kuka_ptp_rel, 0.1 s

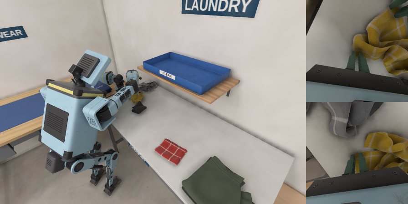R joints 127 5 -100 50 -82 86 69, 653 -66 18, 0 -3 -100, -41 -91 3, 12. L joints 121 10 -89 87 87 -86 85, 519 -25 17, 5 -6 -100, 13 -99 7, 10. Torso joints 320. Base. Camera -397 -951 860, 68 43 -59, 50 -87 -6

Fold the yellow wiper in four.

R: PTP_REL {A1 0.09, A2 0.99, A3 0.39, A4 1.15, A5 0.24, A6 -0.23, A7 -0.06}
R: GRIP(21.0)
L: PTP_REL {A1 0.25, A2 -1.11, A3 -0.01, A4 -1.63, A5 0.54, A6 -0.92, A7 -0.44}
L: GRIP(21.0)
